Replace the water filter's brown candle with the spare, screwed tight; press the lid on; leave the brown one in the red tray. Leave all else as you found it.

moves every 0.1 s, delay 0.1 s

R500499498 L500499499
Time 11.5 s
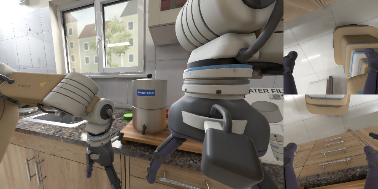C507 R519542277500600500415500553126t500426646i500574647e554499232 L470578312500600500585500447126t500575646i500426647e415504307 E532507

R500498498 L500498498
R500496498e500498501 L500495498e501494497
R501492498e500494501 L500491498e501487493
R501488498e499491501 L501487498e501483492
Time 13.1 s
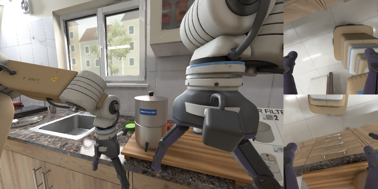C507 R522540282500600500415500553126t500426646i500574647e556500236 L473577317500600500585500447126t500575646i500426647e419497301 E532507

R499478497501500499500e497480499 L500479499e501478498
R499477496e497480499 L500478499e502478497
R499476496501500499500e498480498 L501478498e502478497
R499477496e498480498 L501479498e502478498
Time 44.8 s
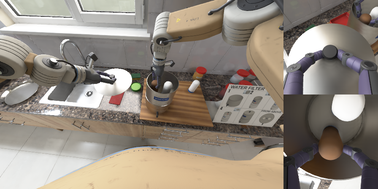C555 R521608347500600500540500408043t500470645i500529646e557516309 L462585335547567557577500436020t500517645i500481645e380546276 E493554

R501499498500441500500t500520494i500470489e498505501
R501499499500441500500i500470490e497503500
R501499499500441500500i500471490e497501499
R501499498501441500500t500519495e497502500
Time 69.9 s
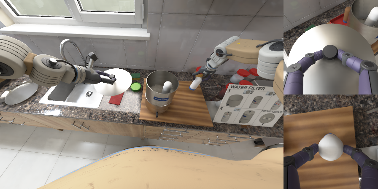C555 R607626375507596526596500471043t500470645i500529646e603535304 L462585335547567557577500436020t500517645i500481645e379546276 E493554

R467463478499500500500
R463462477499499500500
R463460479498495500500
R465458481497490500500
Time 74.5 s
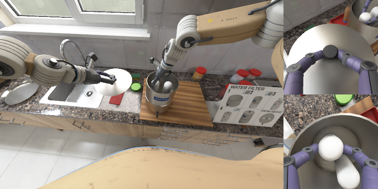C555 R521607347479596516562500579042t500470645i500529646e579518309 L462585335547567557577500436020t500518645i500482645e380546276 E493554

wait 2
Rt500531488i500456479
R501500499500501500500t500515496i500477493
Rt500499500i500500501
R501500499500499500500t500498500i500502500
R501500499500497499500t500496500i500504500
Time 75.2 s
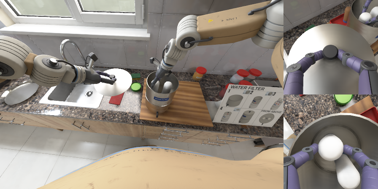C555 R521607347479596516563500578044t500469645i500530646e579518310 L462585335547567557577500436020t500518645i500482645e380546276 E493554

R500496499498495495500
R499492499495494492500
R499492499494494490500
R499496498494493490500i500499500
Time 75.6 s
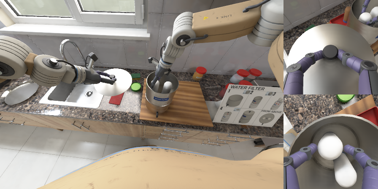C555 R521606347486599510556499583052t500466645i500534646e571515309 L462585335547567557577500436020t500518645i500482645e379546276 E493554

R499501498494492490500t500504500i500493499
R499504499494492491500i500495500
R500503499496496494500t500504500i500496500
R501501498499504498500t500504499i500493499 Lt500472486i500541475
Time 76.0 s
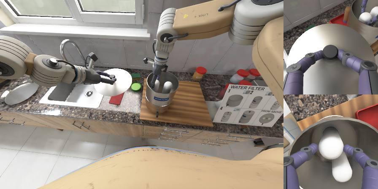C555 R521607347499600500547500588047t500468645i500531646e558516309 L462585335547567557577500436020t500518645i500482645e380546276 E493554

R501501498500524500500t500516496i500474492
R501501498500543500500t500527490i500459482
R501501498500553500500t500530489i500455479
R501501497500556500500t500529489i500456480
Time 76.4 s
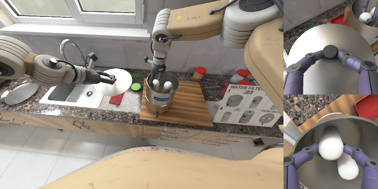C555 R521607347500600500579500561043t500471645i500530646e558519310 L462585335547567557577500436020t500518645i500482645e380546276 E493554

R501501497500557500500t500527490i500459482e499509502
R502501497500557500500t500525492i500461484e498502500
R502501497500558500500t500523492i500462485
R501500497500557500500t500523493i500464486e497504500
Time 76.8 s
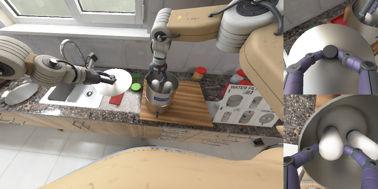C555 R521607347500600500598500482042t500471645i500530646e558521310 L462585335547567557577500436020t500518645i500482645e380546276 E493554

R501501497500557500500t500522493i500464487e497503500
R501501497500558500500i500465487e497502500
R501501497500556500500e497502500
R501501497500557500500e496503500
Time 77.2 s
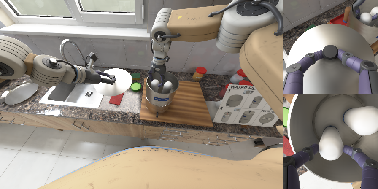C555 R521607347500600500552500415043t500471645i500530646e558521310 L462585335547567557577500436020t500518645i500482645e380546276 E493554

R500501497500557500500t500522493e496504500
R500501497500557500500e496503500
R500501497500557500500i500466488e496503500
R500501497500554500500t500516496i500474492
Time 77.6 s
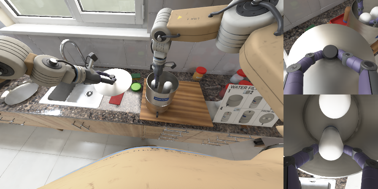C555 R521607347500600500472500404043t500470645i500530646e558521310 L462585335547567557577500436020t500518645i500482645e379546276 E493554

R500501497500533500500t500506499i500491498e497503500
R500500498500507500500t500499500i500501500
R501496498500479500500t500498500i500503500
R501492498500458501500t500498500i500504500
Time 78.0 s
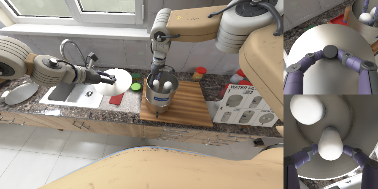C555 R521607347501600500442500419046t500468645i500531646e558520310 L462585335547567557577500436020t500518645i500482645e380546276 E493554

R501491498500446501500
R501492498500443500500
R501495498500444500500t500498500
R502497498500443500500
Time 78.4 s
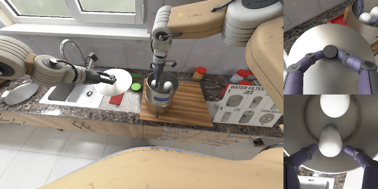C555 R521605347500600500505500400050t500467645i500534646e557516309 L462585335547567557577500436020t500518645i500482645e380546276 E493554

R502498499500445500500i500501501e497498498
R502499499500444500500e498502500
R502499498500443500500e499504501
R502499498500444500500
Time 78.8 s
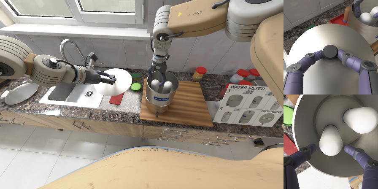C555 R521604347500600500584500446053t500465645i500535647e557514308 L462585335547567557577500436020t500518645i500482645e380546276 E493554

R501499498500443500500e498502500
R501499498500444501500e499503501
R502501499500443501500e499505502
R502503499500443500500i500499500
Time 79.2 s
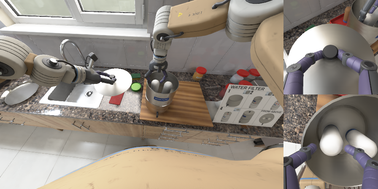C555 R521605347500600500597500526053t500465645i500535647e557513308 L462585335547567557577500436020t500518645i500482645e380546276 E493554

R501506498500443500500t500505500i500492499
R501507498500448500500t500504501i500495500
R501504498500468500500t500504501i500495500
R501501498500494501500t500504500i500492499
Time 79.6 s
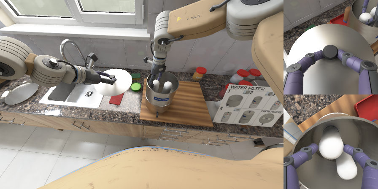C555 R521607347500600500550500586047t500468646i500532647e555512307 L462585335547567557577500436020t500518645i500482645e380546276 E493554

R501499498500522501500t500516495i500474492e503510504
R501500498500543500500t500527490i500459483
R501500498500554500500i500461483
R501499498501557500500t500524492i500463486
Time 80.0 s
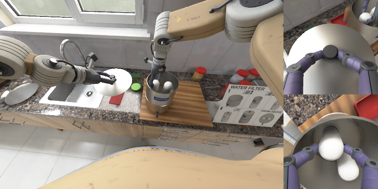C555 R521608347500600500579500561043t500471646i500530646e557516308 L462585335547567557577500436020t500518645i500482645e380546276 E493554

R501499498500556500500t500521493i500466488
R501499498500557500500t500520494i500468489
R501499497500556500500t500519494i500470490
R501499497500557500500t500518495i500471491e499510502
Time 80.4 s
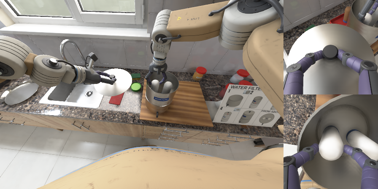C555 R521608347500600500598500481043t500471646i500530646e558520310 L462585335547567557577500436020t500518645i500482645e380546276 E493554

R501499497500556500500t500517495i500472491e497504500
R501499497500557500500e496503500
R501499497500556500500e496502500
R501499497500556500500e496502500
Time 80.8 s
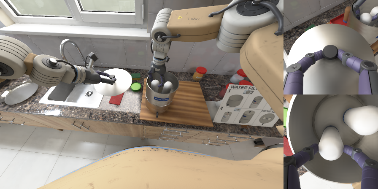C555 R521608347500600500560500420043t500470646i500530646e558521310 L462585335547567557577500436020t500518645i500482645e380546276 E493554

R501499497500557500500i500473491e496500499
R501499498500557500500
R501499498500556500500e496503500
R501499498500553500500e496499499
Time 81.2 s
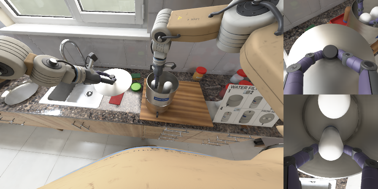C555 R521608347500600500472500404043t500470646i500530646e558521310 L462585335547567557577500436020t500518645i500482645e380546276 E493554

R501499498500533500500
R501499498500512500500
hold
hold
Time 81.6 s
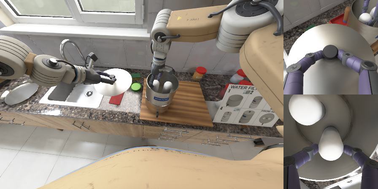C555 R521608347500600500436500423043t500470646i500530646e558521310 L462585335547567557577500436020t500518645i500482645e380546276 E493554

R501499498500499500500t500513497i500480495
R501498498500495500500t500504499i500493499
R500495498500476500500t500499500i500501500
R501491498501457500500t500497500i500503500
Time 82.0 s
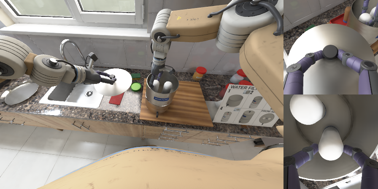C555 R521607347500600499448500414046t500468646i500530647e557520310 L462585335547567557577500436020t500518645i500482645e380546276 E493554

R501489498501447500500t500497500i500504500
R502490498500443500500
R502495498499444500500t500498500
R502498498500444500500
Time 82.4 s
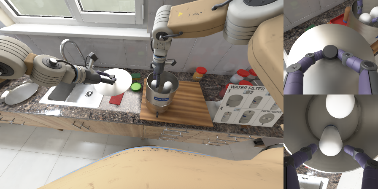C555 R521604347500600500516500401051t500466646i500534647e557515308 L462585335547567557577500436020t500518645i500482645e380546276 E493554

R501499498500443500500t500499500i500501500e497499499
R501498498500444500500e499503501
R502499499500444500500e499504501
R502499498500443500500e499502500
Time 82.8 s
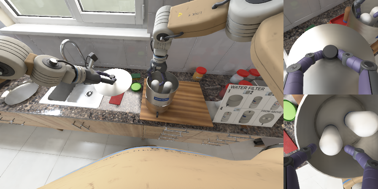C555 R521604347500600500589500455053t500465646i500535647e557513308 L462585335547567557577500436020t500518645i500482645e380546276 E493554

R502499498500443500500e498502500
R502499498500444500500e498501500
R501501499500444500500e498504501
R501504499500444500500t500501500i500499500
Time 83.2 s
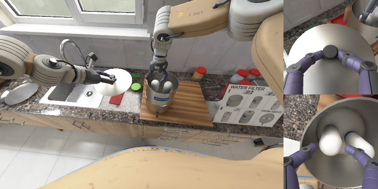C555 R521605347500600500593500537053t500465646i500535647e557513308 L462585335547567557577500436020t500518645i500482645e380546276 E493554

R501507498500444500500t500505499i500492499
R502507498500448500500t500505500i500495500
R502504498500468500500t500505500i500495500
R501501498500493501500t500504500i500492499
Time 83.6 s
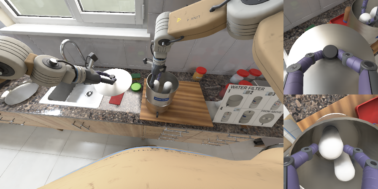C555 R521608347500600500548500587046t500469646i500532647e555512307 L462585335547567557577500436020t500518645i500482645e380546276 E493554

R501500498500521501500t500517495i500473491
R501500498500543500500t500527490i500458482
R501500498500553500500t500527490i500459482
R501500498500557500500t500526491i500461484
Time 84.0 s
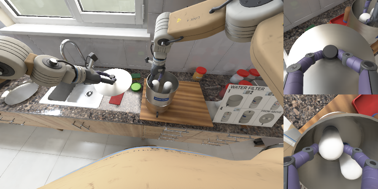C555 R521608347500600500585500552042t500471645i500530646e557515308 L462585335547567557577500436020t500518645i500482645e380546276 E493554

R501500498500557500500t500523492i500464486
R501500498500556500500t500521493i500466488
R501500498500555500500t500520494i500468489 Lt500471485i500540476
R502500498500556500500i500469489
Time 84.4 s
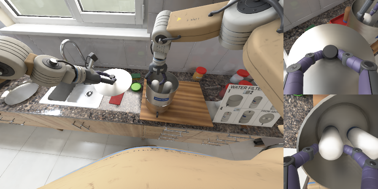C555 R521608347500600500596500471043t500471645i500530646e558520310 L462585335547567557577500436020t500518645i500482645e380546276 E493554

R502500498500557500500t500519495i500470490e499507501
R502500498500557500500
R501500498500556500500e497504500
R501500498500557500500i500471490e497503500
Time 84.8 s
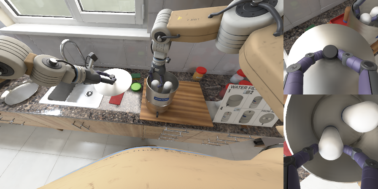C555 R521608347500600500542500409043t500470646i500530646e558522310 L462585335547567557577500436020t500518645i500482645e380546276 E493554

R501500497500556500500t500518495i500472491e496502500
R501500498500557500500e497502500
R501500498500556500500e496500499
R501500497500552500500t500514496i500479494
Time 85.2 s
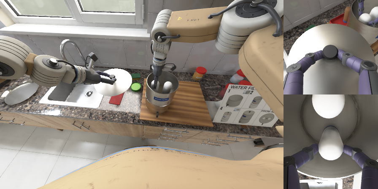C555 R521608347500600500462500408043t500470646i500530646e558521310 L462585335547567557577500436020t500518645i500482645e380546276 E493554

R501500498500533500500t500505499i500493499
R501499498500507500500t500499500i500501500e496498499
R501495498500478500500t500497500i500503500
R501490498500457500500t500496500i500504500
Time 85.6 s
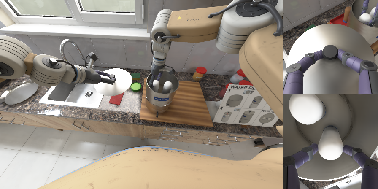C555 R521608347500600500448500414047t500467646i500531646e558520310 L462585335547567557577500436020t500518645i500482645e380546276 E493554

R501488498500447500500t500498500
R502490498500443500500
R502495498500443500500t500499500
R502498498500444500500
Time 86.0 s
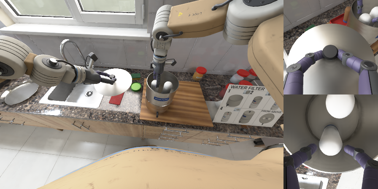C555 R521604347500600500527500404052t500465646i500534646e557514308 L462585335547567557577500436020t500518645i500482645e380546276 E493554

R502498498500444500500e498501500
R501498498500444500500
R501499499500444500500e498502500
R502499499500443500500e498502500
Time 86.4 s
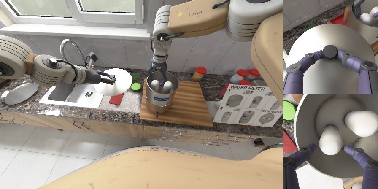C555 R521604347501600500589500455053t500465646i500534646e557513307 L462585335547567557577500436020t500518645i500482645e380546276 E493554

R502499498500444501500e499503501
R502499498500444500500e499503501
R501501498500443500500e497505501
R501505498500444500500i500499500
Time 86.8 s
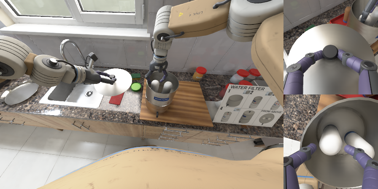C555 R521605347500600500593500536053t500465646i500534646e557514308 L462585335547567557577500436020t500518645i500482645e380546276 E493554

R502508498500443500500t500505499i500492499
R502508499500448500500t500504500i500496500
R501506498500468500500t500504501i500496501
R501502498500493501500t500499501i500500501
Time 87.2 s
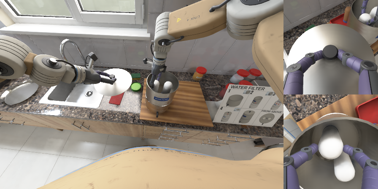C555 R521608347501600500548500587047t500468646i500532646e555512307 L462585335547567557577500436020t500518645i500482645e380546276 E493554

R501499498500522501500t500511497i500481495
R501499498500543500500t500524492i500464486
R501500498500554500500t500529489i500457480
R501499498500556500500t500526491i500461483
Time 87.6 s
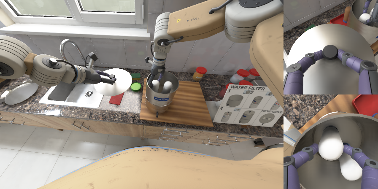C555 R521608347500600500585500552043t500471645i500530646e557515308 L462585335547567557577500436020t500518645i500482645e380546276 E493554

R501499498500557500500i500462485
R501499498500557500500t500523493i500465487
R501499498501557500500t500522494i500466488
R502499498500556500500t500520494i500468489
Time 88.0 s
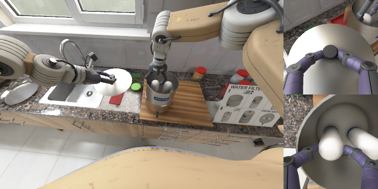C555 R521608347500600500596500470043t500471645i500530646e558520310 L462585335547567557577500436020t500518645i500482645e380546276 E493554

R502499497500555500500t500519494i500469489e498506501
R501499497500557500500t500519494i500470490
R501499498500557500500t500518495i500472491e496502500
R501499498500556500500e495500499
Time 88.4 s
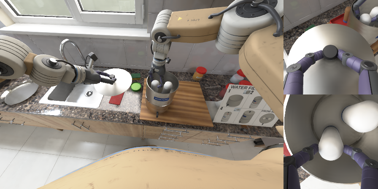C555 R521609347500600500542500409043t500470646i500530646e559522310 L462585335547567557577500436020t500518645i500482645e380546276 E493554

R501499497500556500500t500517495i500473491e495500499
R501499497500556500500
R501499498500557500500e496502500
R501499498500553500500
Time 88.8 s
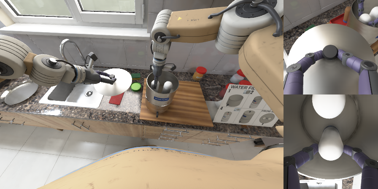C555 R521609347500600500461500408043t500470646i500530646e558522310 L462585335547567557577500436020t500518645i500482645e380546276 E493554

R501499498500533500500e496500499
Ri500474492
R501499498500502500500
hold
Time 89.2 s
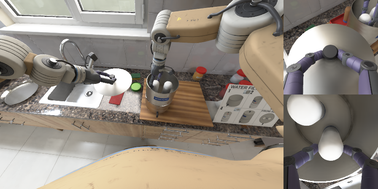C555 R521608347500600500436500423043t500470646i500530646e558521310 L462585335547567557577500436020t500518645i500482645e380546276 E493554

Rt500513497i500480495
R501499498500499500500t500505499i500493499
R501498498500494500500t500499500i500501500
R501494498500476500500t500497500i500503500
R501489498500457500500t500496500i500504500
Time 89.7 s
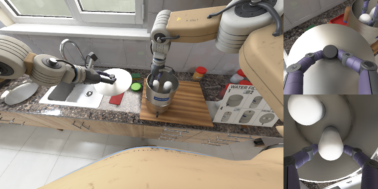C555 R521608347501600500443500418046t500468646i500531647e558520310 L462585335547567557577500436020t500518645i500482645e380546276 E493554

R501488498500448500500
R502490498500444500500
R502494498500443500500
R502497498500444500500i500501500
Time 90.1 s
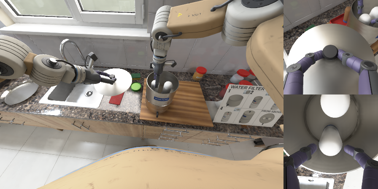C555 R521604347501600500517500401053t500465646i500534647e557514308 L462585335547567557577500436020t500518645i500482645e380546276 E493554

R502498498500444500500e498500500
R501498499500444501500
R502499499500443501500e498502501
R502499498500444500500e498504501
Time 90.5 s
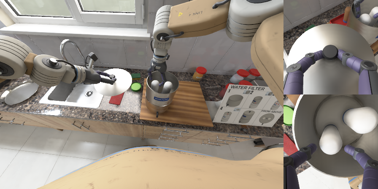C555 R521604347500600500585500447053t500465646i500535647e557513307 L462585335547567557577500436020t500518645i500482645e380546276 E493554

R502499498500444500500e498504501
R501499499500443500500e497502500
R501502498500443500500e497505501
R501505498500443500500i500499500
